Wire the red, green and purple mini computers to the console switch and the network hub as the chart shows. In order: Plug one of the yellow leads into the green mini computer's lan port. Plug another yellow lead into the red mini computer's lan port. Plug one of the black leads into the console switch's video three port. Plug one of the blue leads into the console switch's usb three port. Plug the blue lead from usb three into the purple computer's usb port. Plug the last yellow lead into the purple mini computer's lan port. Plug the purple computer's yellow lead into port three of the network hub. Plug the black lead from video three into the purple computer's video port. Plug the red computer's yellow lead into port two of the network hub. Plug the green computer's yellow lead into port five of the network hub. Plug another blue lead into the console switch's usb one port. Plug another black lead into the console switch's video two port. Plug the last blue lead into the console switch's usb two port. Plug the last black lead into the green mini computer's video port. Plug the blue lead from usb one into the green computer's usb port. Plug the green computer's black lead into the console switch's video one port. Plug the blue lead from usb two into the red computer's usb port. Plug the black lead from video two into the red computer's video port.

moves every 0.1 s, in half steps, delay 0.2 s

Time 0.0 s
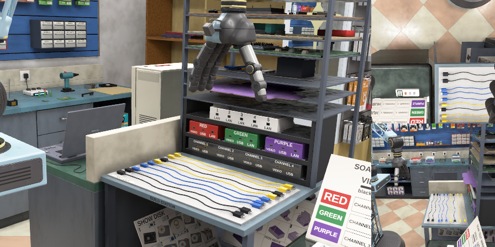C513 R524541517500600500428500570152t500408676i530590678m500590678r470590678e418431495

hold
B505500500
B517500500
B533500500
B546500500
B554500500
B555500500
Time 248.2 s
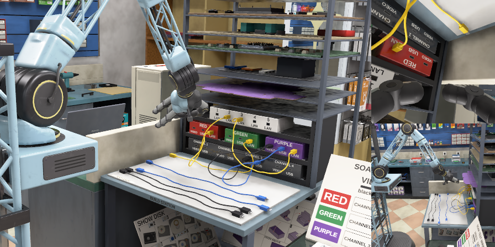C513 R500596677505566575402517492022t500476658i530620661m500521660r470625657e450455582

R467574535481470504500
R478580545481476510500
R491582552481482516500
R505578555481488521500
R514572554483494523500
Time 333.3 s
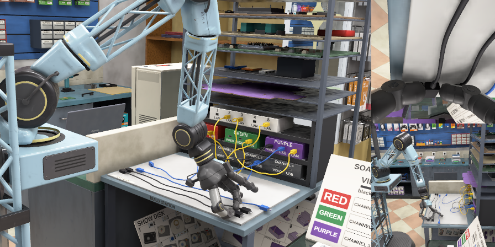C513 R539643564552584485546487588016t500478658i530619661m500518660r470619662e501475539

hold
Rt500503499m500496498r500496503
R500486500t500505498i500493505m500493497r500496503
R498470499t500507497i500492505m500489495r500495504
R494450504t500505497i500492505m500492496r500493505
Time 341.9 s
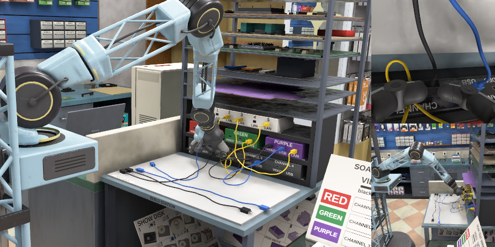C513 R532633686522577560418481554012t500481659i530594677m500516662r470594676e505496566

R504500506499500502500
R505500504t500507496i500500499m500489494r500501500
R507500505t500508496m500488493
R507500505t500509495m500486492
R506502507m500485492
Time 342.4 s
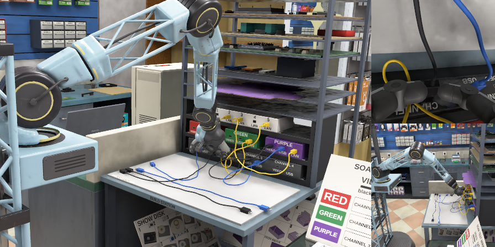C513 R532633687521577560419479554012t500481659i530594676m500516662r470596676e504496567

R507502505t500510494m500484490
R507502505t500511494m500483490r500498501
hold
hold
R506504507t500513493i500501500m500480489r500499500
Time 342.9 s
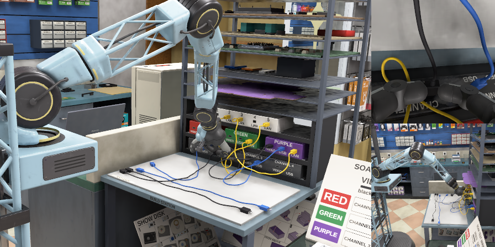C513 R533632688521577561418479554012t500481659i530594676m500516661r470596675e504496567

R510502508t500518489i500502500m500473482
Ri500501500m500472481
Ri500499500r500499501
R505504508t500519488
hold
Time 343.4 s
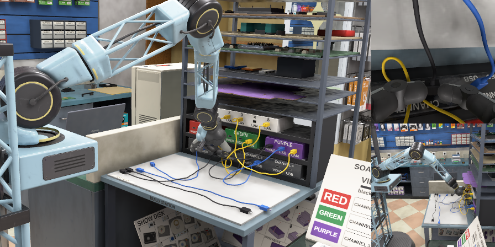C513 R533632688521577561418479554012t500481659i530596676m500516661r470597675e504496567

hold
hold
R509502510498502499500
R510502512500502500500
R512502513503500499500
R511502515503498497500e510516497
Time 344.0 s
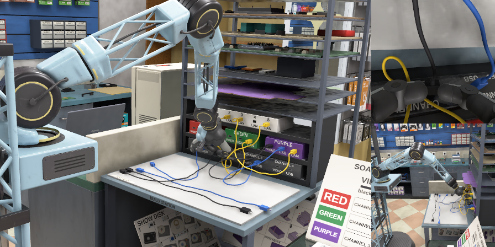C513 R533632688521576561418480554012t500481659i530595676m500516661r470597675e505497566

R511502515503498497500e510518495
R511500517505498498500e511518494
R511502517e506514500
R513502518503500499500e501508509
R510502519e494502517
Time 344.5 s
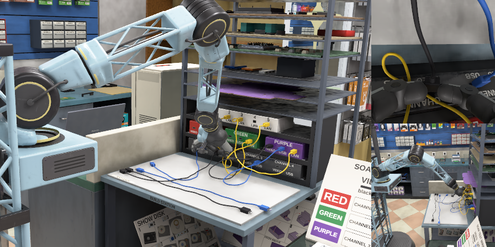C513 R535632689522572565416479551012t500481659i530595676m500516660r470597675e511503560

R512504519e489498524
Re486494525
hold
hold
hold
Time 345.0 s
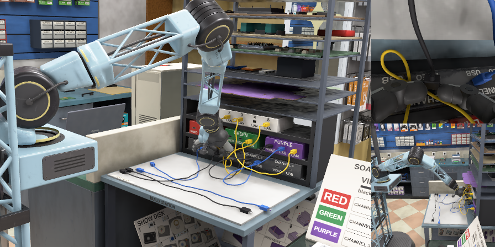C513 R536632690522571567415480549012t500480659i530595676m500515660r470597675e512505559

hold
R502502505497502501500
R498500499500500500500
R493500495
R493500491
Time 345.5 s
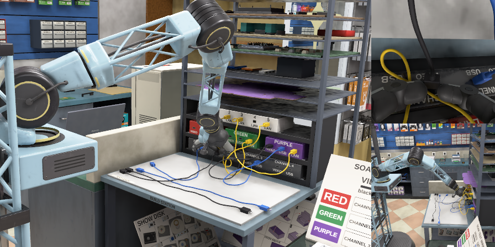C513 R536631690522570568415480549012t500480660i530595676m500515660r470598675e513506558

R491500490
R492500488
Rt500518488i500499501m500474484r500498501
R496498499t500515491i500497502m500479488r500496502
R497500501t500511493i500495502m500484492r500494502
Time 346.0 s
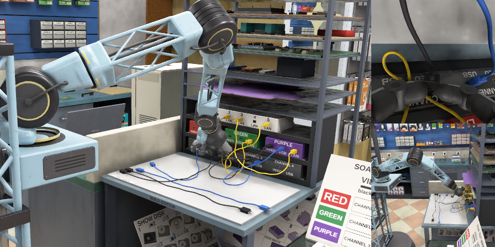C513 R534631688522570568415480549012t500480660i530595676m500515660r470595676e514505555

Rt500510494i500497501m500485493r500497501
Ri500500499r500500499
R498498499i500503499r500503499
R494496493
R489492485
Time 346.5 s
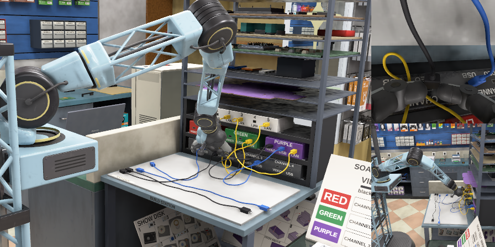C513 R534631688522571567415480549012t500480659i530591677m500515661r470591677e514505556

R480488475i500501500m500486492r500501500
R472484468
R467480457
R459476450m500487493
R452470441
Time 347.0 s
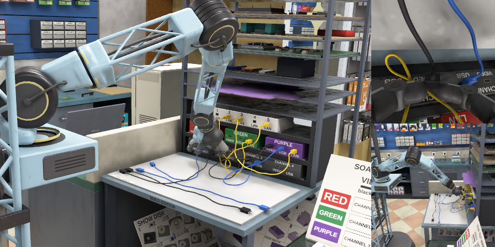C513 R529629682522570567415480549012t500480659i530595676m500515661r470594677e515502549

R446462434t500511494m500484491
R448452429t500512493m500482490
R451448426498504499500t500514492m500480488
R464450431491516496500t500515491m500478486e454414480
R476460439485526494500t500517490m500476485e435402520
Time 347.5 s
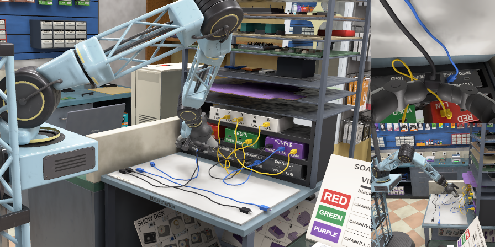C513 R516619666523570567415480549012t500480659i530595676m500515661r470594677e514491533

R486470446483532494500t500517489m500475484e430408538
R495478445484534496500e436424538
R505486442484536496500e445440532
R510492440486536497500e454454530
R515500437487536499500e466468521
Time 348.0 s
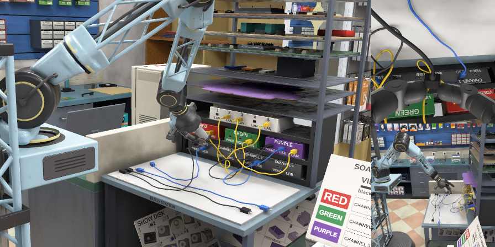C513 R512610649540576552429489570012t500481660i530595676m500515661r470594677e499472538

R522506436489538502500e478480513
R530516432492538503500e492494503
R535522432496538505500e502500494
R540524430497538507500e509506488
R542524430499538508500e513510482
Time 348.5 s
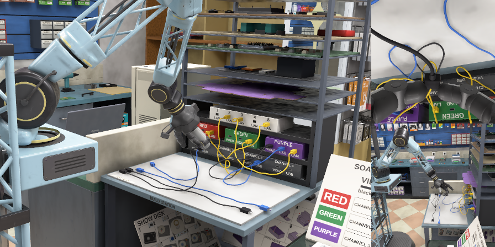C513 R517612632552580530455495589012t500481660i530595676m500515661r470594677e495468539

R544526435502538507500
R545528438502536507500
R544528442502536505500
R541524447503536503500
R541522454504538501500t500516490m500477486
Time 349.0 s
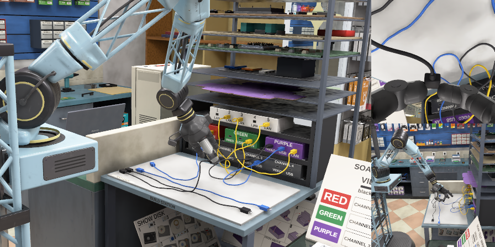C513 R529619614554583513488492599012t500481660i530595676m500515661r470594677e500471534

R542522458503538499500t500517489m500475484e523528496
R540524464502536494500
R536524467503536493500
R534522472503536493500
R533520474504536491500
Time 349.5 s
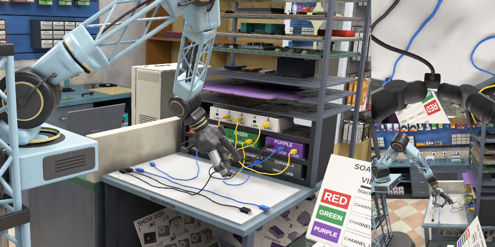C513 R538625603556583499518489598012t500481660i530595676m500515661r470594677e504476532

R533522476502536490500
R533524481502534488500e522540521
R530526484502530488500e522542521
R531526482502528488500e518540520
R532524482502520490500e516534515
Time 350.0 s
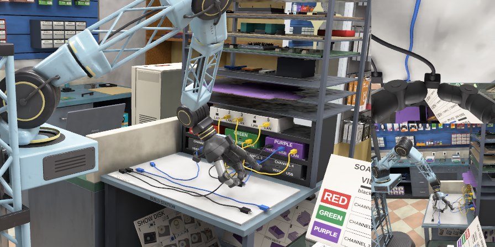C513 R547630596560579483547483587012t500481660i530595676m500515661r470594677e509485537

R532526484500512494500e516530504
R532522482t500516490m500477486
R526520482500502500500t500513492i500497501m500482490r500498501
R515510489t500509494m500487493r500497501
Ri500498500r500499500
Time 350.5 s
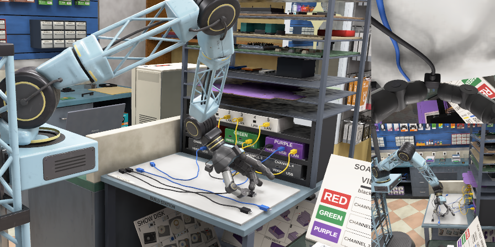C513 R557638591561575474559478578012t500481660i530595676m500515661r470594677e514494539

Ri500501500
Ri500502499r500502499
R500500500
R500508500t500508495m500488494
R500514500t500506497m500491496
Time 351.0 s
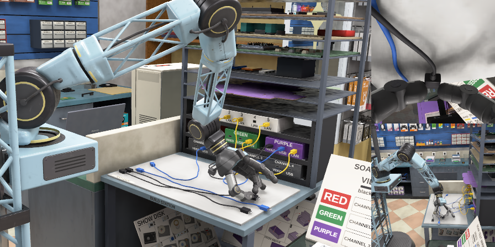C513 R558639590561575474559478578012t500481659i530594677m500515661r470593677e514494538

Rt500502499m500497499
R500504500t500499500m500500499r500499500
Rm500501500
Rt500498500
Rt500498500m500502500
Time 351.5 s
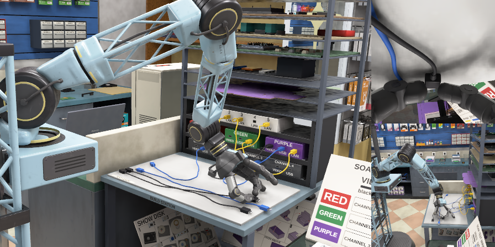C513 R558640590561575474559478578012t500480659i530594676m500516661r470593677e515496539

Rt500496500m500504500r500501500
Rt500494499i500511495m500507499r500512495
Ri500517491m500507499r500520489
Rt500497499i500521488r500517491
Ri500518488r500516489
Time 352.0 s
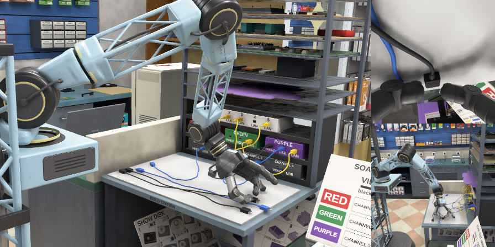C513 R558641590561575474559478578024t500475659i530602673m500522661r470602673e515496539

Ri500514490r500513490
Ri500510492r500512491
R500498500m500499500
R497496501r500504497
R487492506r500501499
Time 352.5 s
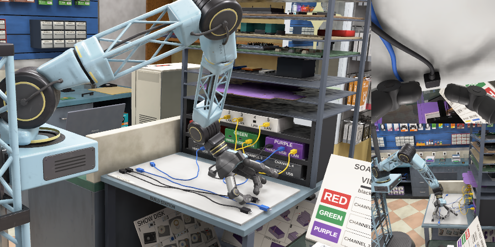C513 R558640590561575474559478578027t500474658i530623658m500524660r470624658e515496539

R477490510500498500500t500502500i500501499m500498500
R475486510500488506500t500502499i500499500m500497499r500501499
R478484507498478510500t500504498i500495504m500493497r500499501e494474472
R482482502499472515500t500500499i500501499m500499500r500502498
R484484502498470516500t500501501r500503497
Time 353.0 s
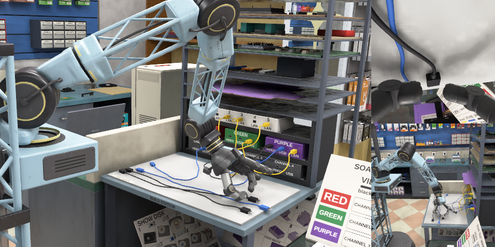C513 R553638592560577479553481582022t500475657i530622658m500521660r470622659e513492537

R485482505500470517500t500500501
R483484504501474515500r500504496
R490490503501484509500m500501500
hold
hold
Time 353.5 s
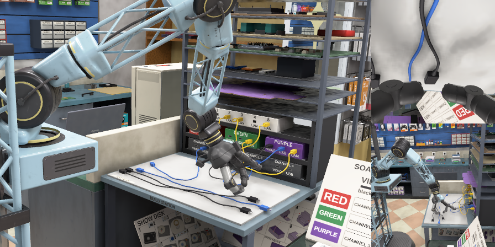C513 R549634593554584491535487593022t500476658i530625657m500521660r470622659e510484529

R500498500
R500500500
R506510500
R513522501
R516528502
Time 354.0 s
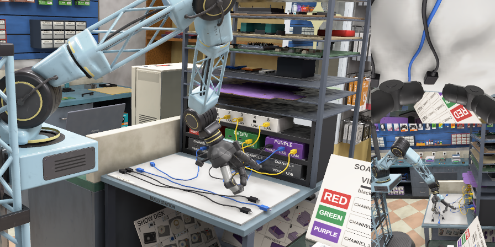C513 R549635593554584492535487593022t500476658i530625657m500521660r470622659e510485529

R515528501
R513522499e514524497
R512520496
R510516495
R512510496
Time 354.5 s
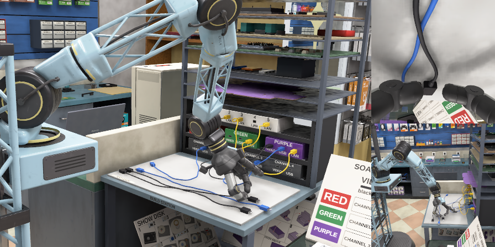C513 R553641593554584491535487593022t500476658i530625657m500521660r470622659e514491530

R510506495
R511504494
hold
hold
Rt500499501
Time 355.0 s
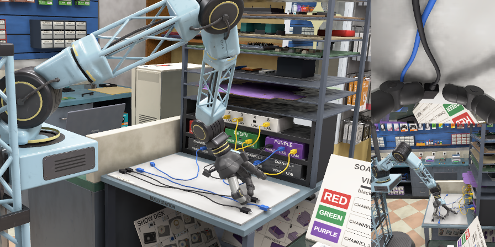C513 R556643592554584491535487593021t500477657i530625657m500521660r470622659e514492529

Rt500503501m500496500r500503497
Rt500504501m500495500
Rm500495500
Rt500500501m500499500
Rt500501499i500498502m500497498r500502498
Ri500494505m500496498r500499500
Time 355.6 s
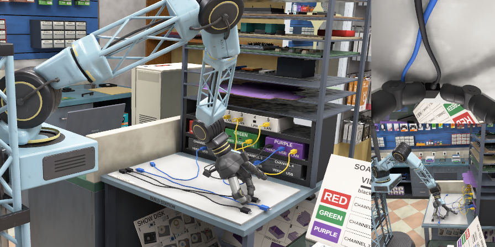C513 R555643592554584491535487593016t500479658i530625657m500518661r470621660e514492529

Ri500493506r500498502
Ri500492506r500498501
Ri500493506
Ri500493505r500500499
hold
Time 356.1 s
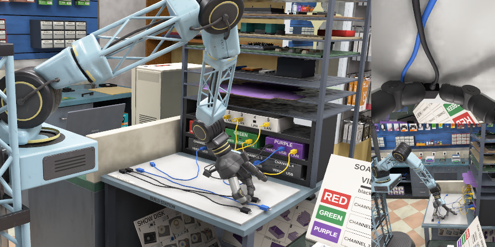C513 R556643592554584491535487593016t500478657i530617663m500517660r470615666e514492529

R502502501t500502500i500496502r500504497
R497494501t500503499i500496503m500495498
R493480502i500497502r500506495
R480466507500498500500t500503499
R469456514500494500500t500504499i500498501m500495498r500503498
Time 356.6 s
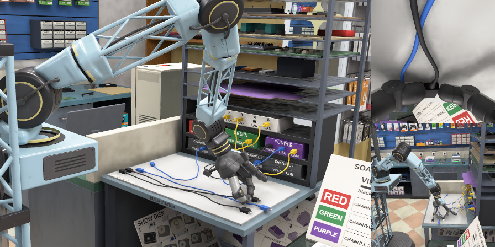C513 R555641592554584492535487593014t500479657i530613666m500516659r470614666e514490529

R456454520498486499500i500493504r500500499e477462500
R452452525498476499500t500505498i500492505m500494497r500498501
R447456527498468499500i500492505r500497502
R447458533499464497500i500492504m500492496r500499501
R445464537499462497500t500506497i500492504m500491495
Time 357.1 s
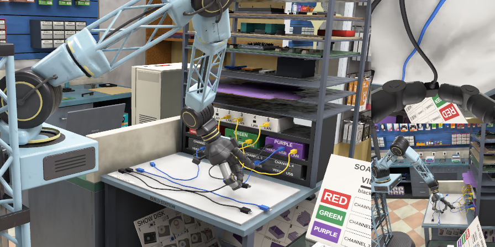C513 R544629598555583500519487597013t500480658i530605671m500516660r470607671e507479528

R446468541499464497500i500493503m500490495
R444470547499464497500t500507497i500496502m500489495e478474507
R443472555499464497500t500508496i500499501m500488494e481480510
R440476561500464496500i500501500m500487494e485484518
R440478567500464496500t500509496m500486493e486488525
